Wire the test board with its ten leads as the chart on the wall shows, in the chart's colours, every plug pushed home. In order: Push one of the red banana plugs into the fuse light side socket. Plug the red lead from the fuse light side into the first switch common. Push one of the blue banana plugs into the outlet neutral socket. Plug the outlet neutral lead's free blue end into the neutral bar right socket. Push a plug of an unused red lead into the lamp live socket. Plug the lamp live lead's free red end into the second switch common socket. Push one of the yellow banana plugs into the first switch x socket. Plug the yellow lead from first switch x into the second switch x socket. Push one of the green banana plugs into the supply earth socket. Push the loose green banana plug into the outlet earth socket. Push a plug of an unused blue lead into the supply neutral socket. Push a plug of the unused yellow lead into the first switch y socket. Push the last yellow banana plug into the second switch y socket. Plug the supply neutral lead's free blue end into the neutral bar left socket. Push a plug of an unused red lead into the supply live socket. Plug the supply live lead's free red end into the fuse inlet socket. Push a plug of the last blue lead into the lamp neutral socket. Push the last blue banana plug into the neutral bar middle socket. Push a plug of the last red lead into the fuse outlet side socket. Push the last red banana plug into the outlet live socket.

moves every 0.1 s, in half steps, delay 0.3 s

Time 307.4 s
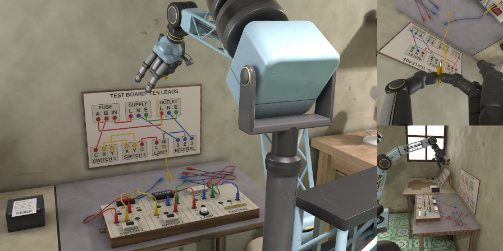C516 R477549599472582550431519430003t500484658i530595677m500511660r470594676e559538478

R464568459473508492500
R463576458473510489500
R463586458473514487500e472516537
R463588458474514484500
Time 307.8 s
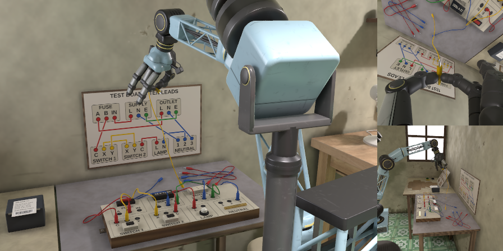C516 R470561590477590537429511430003t500484658i530595677m500511660r470594676e555540481

R461590459472514485500
R460590458472514485500
R461590459473514487500
R459582462479514492500
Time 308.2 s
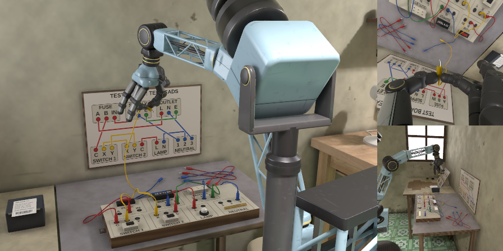C516 R462580581490597520423505437003t500484658i530595677m500511660r470594676e548544489

R456574468487514501500
R453568476504514513500
R451570486521514522500
R454574492530514526500
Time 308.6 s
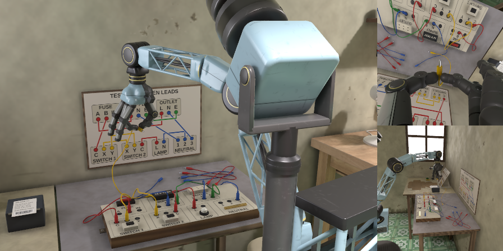C516 R455596574497600507417501444003t500484658i530595677m500511660r470594676e543547494

R458580496532514528500
R459584498535516528500
R460584496536516526500
R459584495535514525500
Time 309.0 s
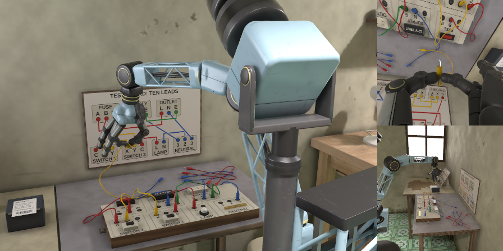C516 R445611572485597521412497452003t500484658i530595677m500511660r470594676e545544487

R460586496532514522500
R465586495528512518500
R468584495522508515500
R477576497515504510500
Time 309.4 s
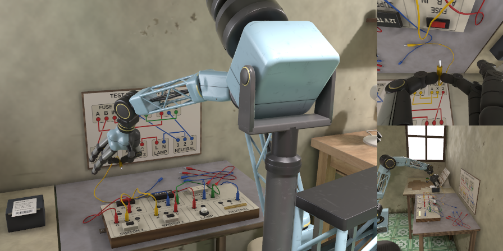C516 R435630572474585546408492462003t500484658i530595677m500511660r470594676e545540477

R487566498510502504500
R494554497
R499548499
R501540501e488506514
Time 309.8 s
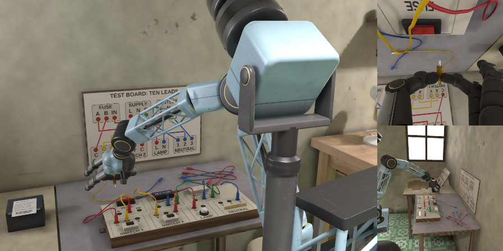C516 R430645572471577557407490466003t500484658i530595677m500511660r470594676e538542477

R500530500
R501516501
hold
hold
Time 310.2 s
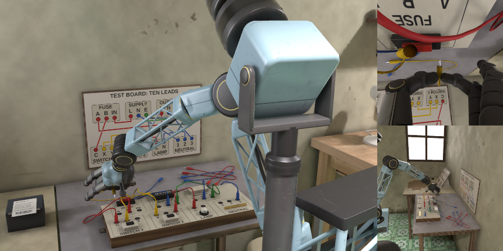C516 R430653572471576558407490466003t500484658i530595677m500511660r470594676e535543479

hold
R503506494501500501500t500507496m500487492
R503514489503500503500t500506497m500489494
R506518486506500503500t500505497m500491494
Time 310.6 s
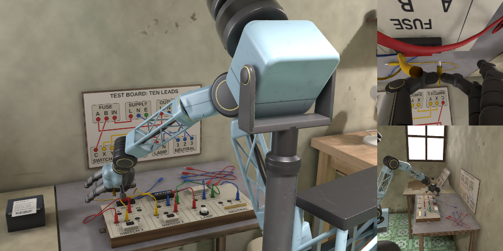C516 R430654572470576558407490465003t500484658i530595677m500511660r470594676e534543479

R505516487506500503500t500505498m500492495
R506512486504502502500t500504498
R506508486500502500500t500505498m500493496
R507500490493500496500
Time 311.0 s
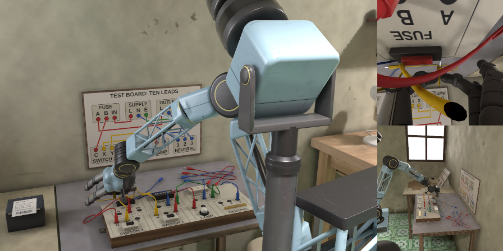C516 R431657570469574560407489465004t500484658i530595677m500511660r470594676e534543477

R506494494483498494500t500504498
R504490499476498489500i500501499m500494497r500501499
R503490497471496489500i500502499r500502499
R502490496469496488500r500503499
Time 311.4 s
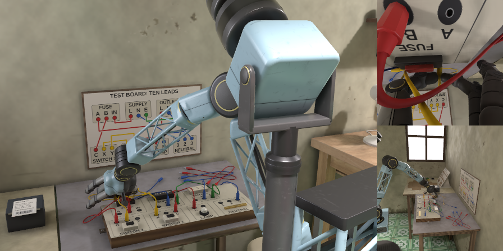C516 R432658568470576558407490466004t500484658i530595677m500511661r470594676e534542476

R503490497468496489500i500502499r500503499
R502492496466496488500i500502499r500502499
R503492497466496488500i500502499
R503494497466496488500r500501499
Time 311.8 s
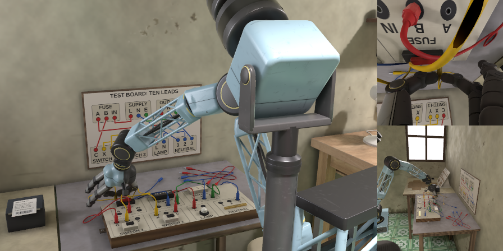C516 R433656566475587542407490466004t500484659i530597676m500511661r470597675e538544483

R503494497468498489500r500501499
R503496497469498488500
R502496496468496486500
R503498497466496488500
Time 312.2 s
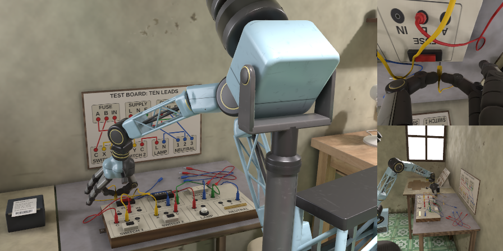C516 R433655565482597518407489465004t500484659i530598675m500511661r470598674e539549496

R503498497466498488500
R504498496468498486500
R503500494468496486500i500502499r500501500
R503500497473496489500
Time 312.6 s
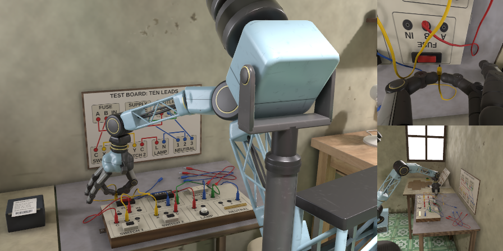C516 R434654563490599496407489465004t500484659i530598675m500511661r470599674e536556507

hold
R501500499494500497500
hold
hold
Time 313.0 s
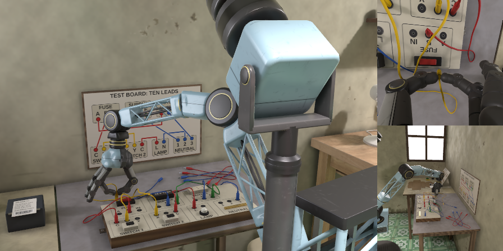C516 R434654562496598480407489465004t500484659i530600674m500511661r470600674e533562514

hold
hold
hold
Rt500505497i500502499m500492495r500502499
R499498501t500510495i500504498m500485491r500504498
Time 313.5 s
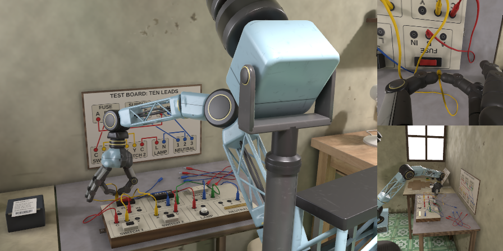C516 R435654562497598478407489465004t500484659i530600674m500511661r470600674e532563515

R499494501t500515491i500502499m500477485r500502499
R498488504t500515490i500497501m500476483r500497501
R498474504t500516490i500495502m500475483r500495503
R498458504i500495502r500495503
R500440503i500496502r500496502
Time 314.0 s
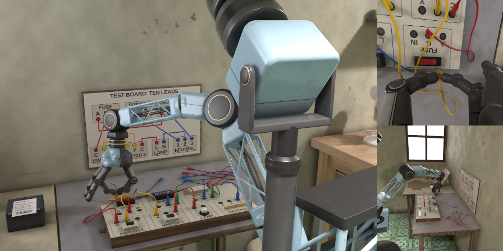C516 R434653562497598478407489465004t500484659i530602673m500511661r470602673e532563516

R503428497500498500500
R513430482503490500500
R525438465506482500500
R540460449507470499500
